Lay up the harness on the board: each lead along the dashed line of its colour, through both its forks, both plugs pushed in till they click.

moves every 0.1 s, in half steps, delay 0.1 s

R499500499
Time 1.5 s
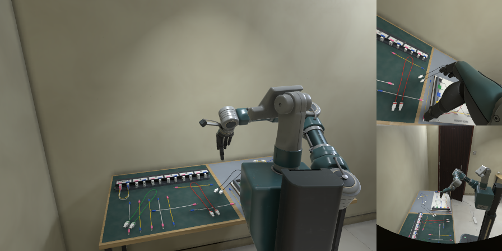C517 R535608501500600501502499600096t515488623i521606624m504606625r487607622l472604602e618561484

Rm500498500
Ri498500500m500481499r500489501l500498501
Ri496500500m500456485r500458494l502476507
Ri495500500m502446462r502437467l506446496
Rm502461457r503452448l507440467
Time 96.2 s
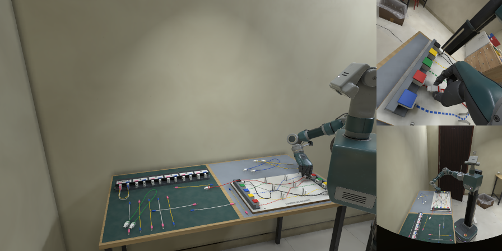C517 R668674559500600495520495402002t514534625i522557626m506545563r490543556l478542551e712587540

R499506496508540482500
R499510496507552478500t507521492i498480491
R499512496506550479500
R499512496504534486500
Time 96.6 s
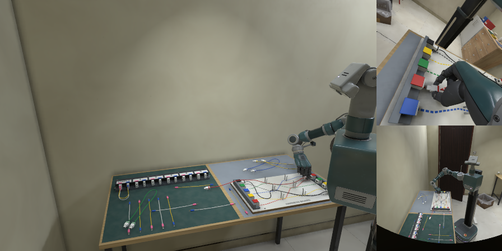C517 R668675559508600498502497400002t516534625i522557626m506545563r490543556l478542551e713587540

R497508497t505516495i496481492
Rt502505499i498495498
R500502497t500499500i501500500
Ri504501500
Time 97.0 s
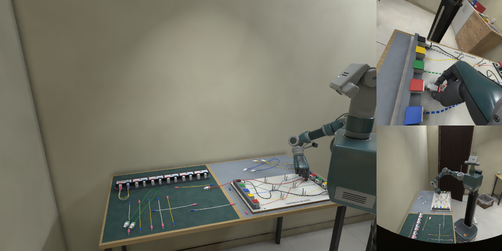C517 R668678559515599497482500402004t518533625i519558626m506545563r490543556l478542551e712587540

Rt498499500i501501500
Rt499498500i501501500
Rt499496500i499504500m500499503r500499502l500499501
Ri499504499
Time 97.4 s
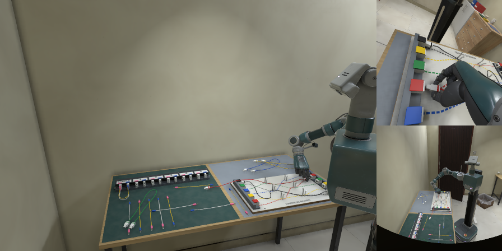C517 R668678558515599497482500402005t517532625i523560626m506545563r490543556l478542551e713587540

Rt499495500i499502500l500500501
Rt498496500r500500501l501500501
R500500497500496500500t498496500
R500500497499476508500
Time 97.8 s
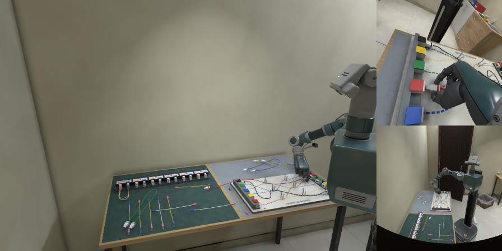C517 R668678558515599497482500402010t516529624i522563626m506544566r490542558l478541552e713587540

R503500497500456518500
R504500496500444524500i500500499
R506500498499444523500
R503500497499462514500t500501500i497499499m500500509r500498508l500498507
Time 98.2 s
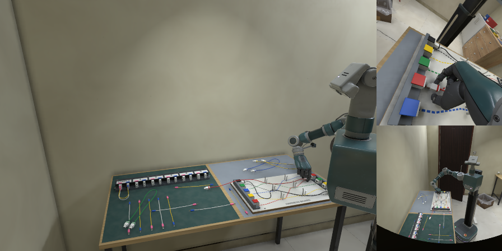C517 R668678558506600500507499400012t515526624i522563626m506544566r490542558l478541553e713587540

Rt500508499i495492498m500500507r500498507l501499506
Rt501515496i497485495m500500502r500500502l501500502
Rt501518495i500483494m500500497r500500497l501501497
Ri501487495m500500497r500500497
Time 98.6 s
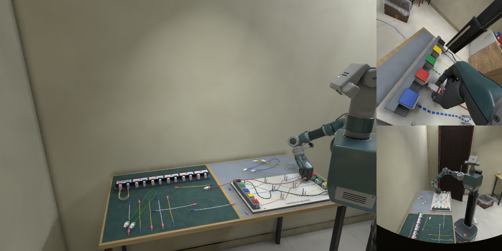C517 R668678558499600500523500403004t516531624i517557624m506544572r490540564l479539558e713586540

R500500497i502486495m500500497r500500497l500500498
Rt501515495m500500497r500500497l500500498
Rt501516495m500500497l500500498
R499494499i502486494m500500497r500501497l500501498
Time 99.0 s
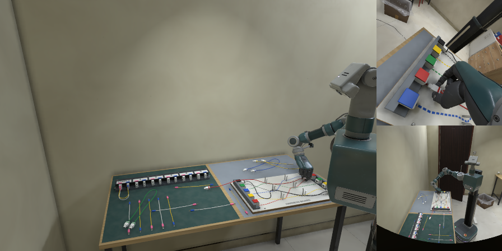C517 R668678558499600500523500403003t515532624i516557624m506544568r490540560l479540555e713586540

R499488499
R500486500494504500500i503485494m500500497l500501498
R501486501490506498500m500501498r500501499
R499488501
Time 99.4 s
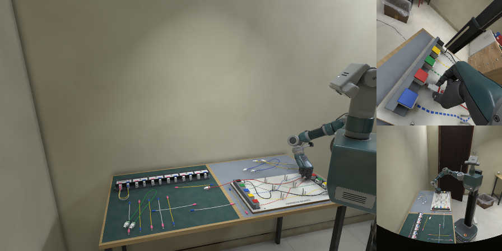C517 R668676558500600499522499403003t514532624i516557624m506544565r490541557l478541552e713586540

R497490500
Rt503515495m500500499r499501499l500501500
hold
R503498497
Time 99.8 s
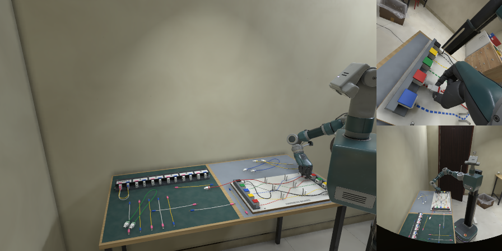C517 R668674559500600495520496402003t514532623i517557624m506545563r490542556l478542551e712586540

hold
hold
hold
R499500496502502493500
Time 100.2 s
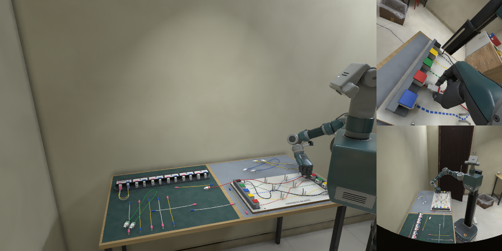C517 R668674559500600495520496402003t514532623i517557624m506545562r490543556l478542551e713586540

R498500494504504486500
R495500494509504476500
R496500493513504470500t504515495
R496502493512504471500
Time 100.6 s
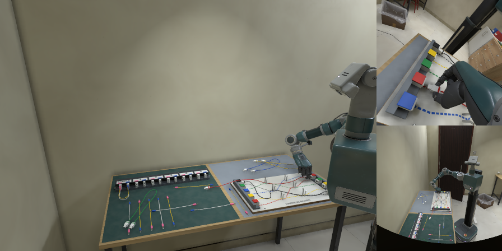C517 R668674559509600498518496402003t514532623i517557624m506545562r490543556l478542551e711587541

R499500496508504479500
R500500497505502490500
hold
hold
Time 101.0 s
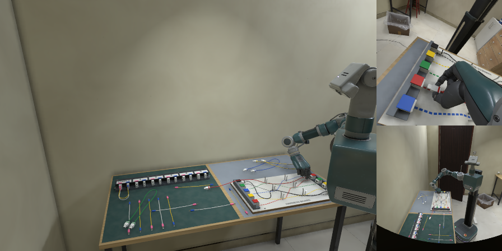C517 R668675558524597504515500401003t514532623i517557624m506545562r490543556l478542551e708588543

R500498497
hold
R503500497
R510502499499498499500
R516502500499496499500
R516502500
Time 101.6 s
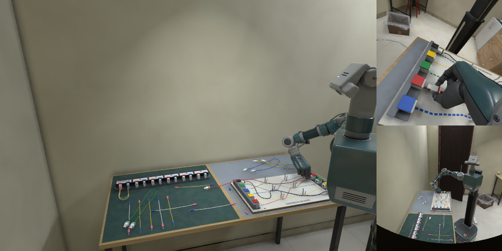C517 R669675558524597504516500401003t514532623i517557624m506545562r490543556l478542551e708588543

R513500499500500500500
R510500499500504500500
R508498501500508500500
R507498499501508499500
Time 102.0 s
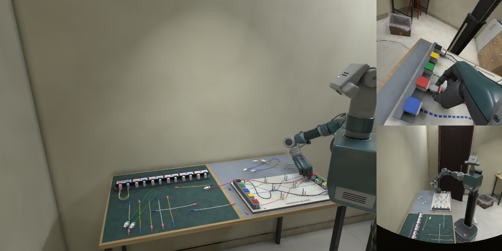C517 R672675559524597503517499401003t514532623i517557624m506545562r490543556l478542551e709588543

R507500499t505515495
hold
hold
R503498497
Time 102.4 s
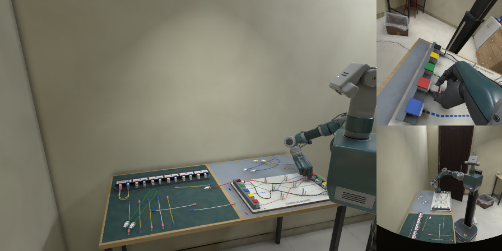C517 R672675559525597503513500401003t514532623i517557624m506545562r490543556l478542551e709587542

hold
Rt506518494i502482493
R504498499500498494500t507523491i503478490
R506500498501494492500t507524491i504477489
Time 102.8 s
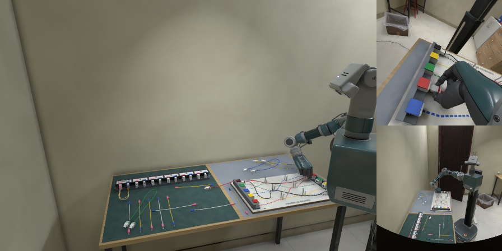C517 R672675559525597503513500401003t514532623i517557624m506545562r490543556l478542551e710587542

R506500498501496492500t507526490i504476489
R509500498
hold
R507500499500500500500t506519493i503481491
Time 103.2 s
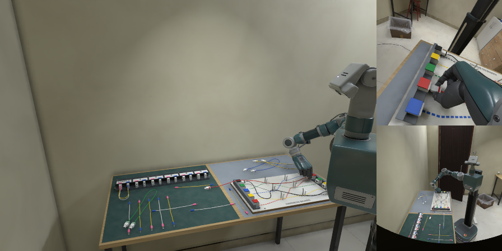C517 R673675559529596504515499401003t513533623i517557625m506545562r490543556l478542551e708588543

R501498499500498503500t502506498i500493497
R497498500500498506500t500499500i497500499
R494498500499496511500t500497500i496501499
R489498496497496518500i499500500
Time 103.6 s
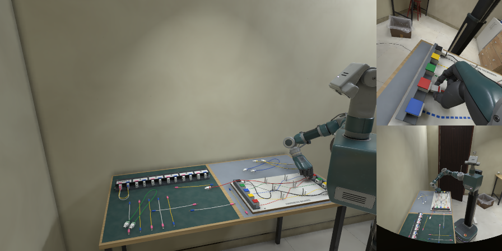C517 R673675559527596503516499401004t513532623i518558625m506545562r490543556l478542551e709588543

R482496495495492534500
R478494496492488545500t501501501i498503501m500499512r501498510l501497509
R485496498494492535500t502503501
R494498500498496515500t501503501
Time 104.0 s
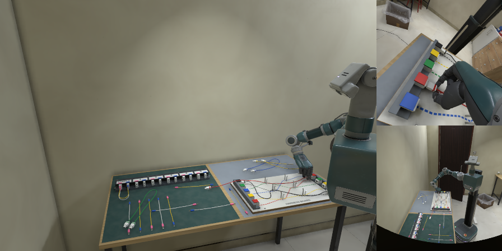C517 R670675559511599502520499402006t513531623i517560625m506544563r490542556l478542551e712586540

Rt501504501e503506497
Rt500505500
Rt500505500
Rt500506500
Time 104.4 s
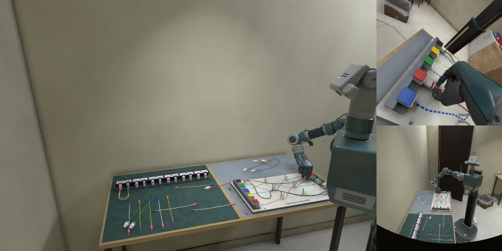C517 R668675559499600500523500403002t515535625i515562626m506544574r491541566l479539560e714587540

Rt500505500
Rt500502499i500497499
Rt501511496i502486496m500500499r500500499l500500499
Rt500502500i500497500m499500500r499500500
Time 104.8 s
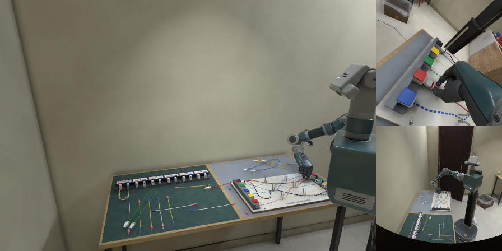C517 R668675559499600500523500403000t515541624i515562626m506544574r491541566l479539560e714587539

Rt500502501i500499501
Rt501510497i502491497m500500499r500500499
Rt502521490i504479491m501500497r500500497l501500497
Rt503528485i505472486
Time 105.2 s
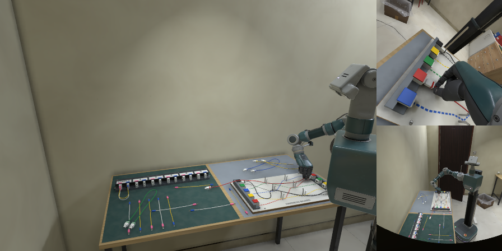C517 R668675559500600500523500403000t515543625i516558626m506544574r490541565l478539559e714587540

Rt502528486m500500497r500500497
R503500497m500500497r500500497l501500498
R506500498m500500497l501500498
R506498498m500500497r500500497l500500498
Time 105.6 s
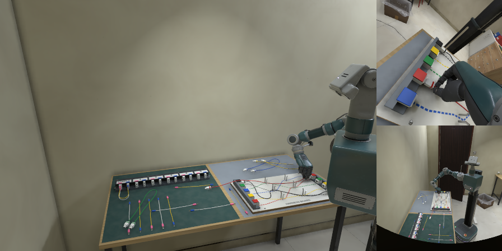C517 R668675559500600500523500403000t516543624i517557625m506544570r490540562l479539556e713587540

R510498499m500500497l500500498
R516496500m500500497r500501497l500500498
R520496501m500500497l500501498
R521496503m500500497
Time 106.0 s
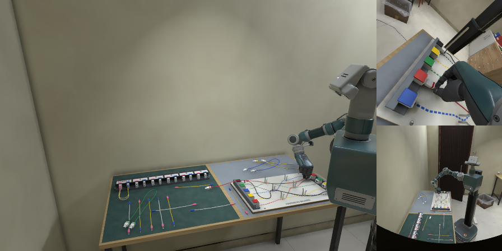C517 R668675559499600500523500403000t516543624i516558625m506544566r490540559l479539553e714586539

R521498503m500501498r500501499l500501499
R521500503l500501499
Rr499501499l500501499
Rr499501499
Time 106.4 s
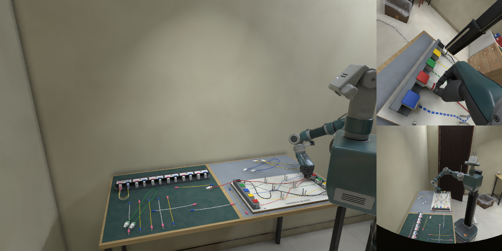C517 R670674559498600500523500403000t515543624i516558625m507545563r490542557l478541551e715586538

R517502501
hold
hold
hold
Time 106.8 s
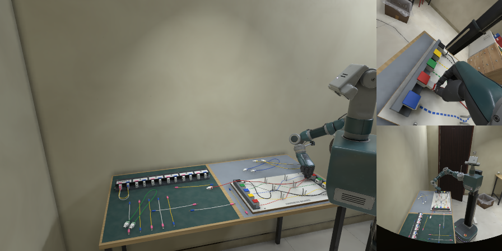C517 R670675559498600499523500403000t513545624i516558625m507545563r490543556l478541551e715586538

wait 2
R517502501
R520502501
R523504501
Rt506526487
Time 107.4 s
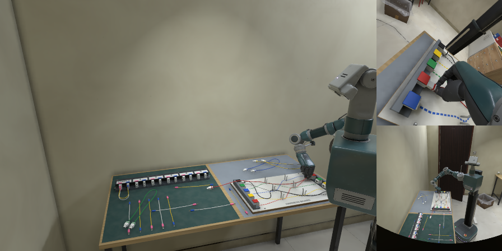C517 R671674559498600499523500403000t512545624i516558625m507545563r490543556l478541551e715586538

R513502499t505516492i504480491m500500502r500500502l500499501
R501502499t503497499i501496498m500499507r500499503l501498506
R496500498t502485501i498507500m500499506r500498508l501498505
R496498498t503482501i497510500m500499508r500499504
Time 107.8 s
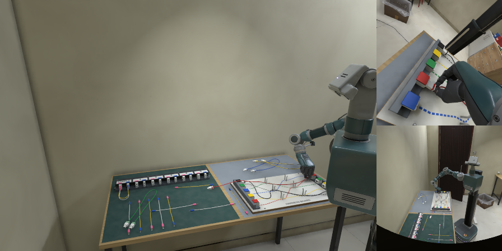C517 R670675559499600499523500403000t512543623i517558625m507544568r490542559l478540554e715586538

R495498497t503483501i498510500r500500502l500500502
R493496495t501491500i499504500r500500502
R495488497t500499500l500500502
R497476497500502500500t500502500i500499500r500500502
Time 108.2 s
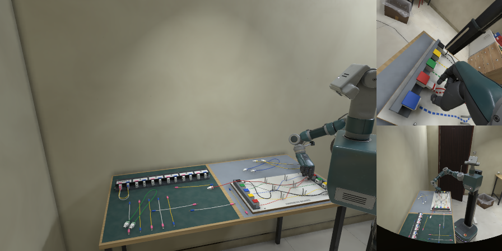C517 R670675559500600500523500403016t515524624i515568625m507543574r490541564l478539557e715586539

R490452498500510500500r500500502l501500502
R480430496500522500500
R458418492500540500500
R437418489500556500500
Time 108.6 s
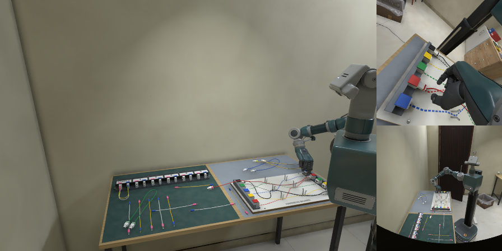C517 R667664559500600500513500401014t515527624i515567625m507543574r490541566l479539559e717585537

R416434489500566500500
R404454489500568500500
R395476487500570500500
R388492485500570500500
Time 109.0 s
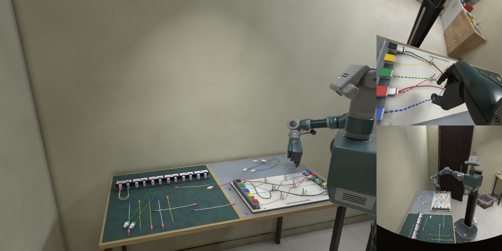C517 R652653558500600500474500403013t515527624i515567625m507543574r490541566l479539560e718585536

R383500486500570500500
R382502484500570500500
R382504484501572501500
R382504484501572501500
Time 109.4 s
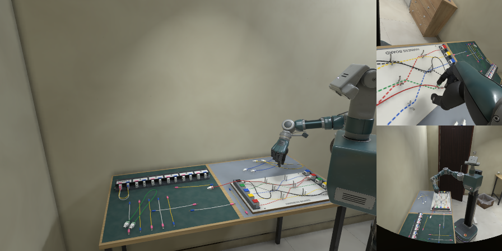C517 R626652555501600500427500431013t515527624i515567625m507543574r490541566l479539560e713586540

R382504484501572501500
R383504486503570500500
R388504485503568500500
R392502484501566501500
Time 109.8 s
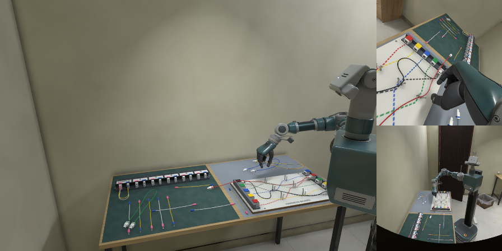C517 R603652553501600500403501474013t515527624i515567625m507543574r490541566l479539560e705588545

R395502484501564501500e421512535
R396504485503564500500e410510534
R393502485504566502500
R390504485503568500500
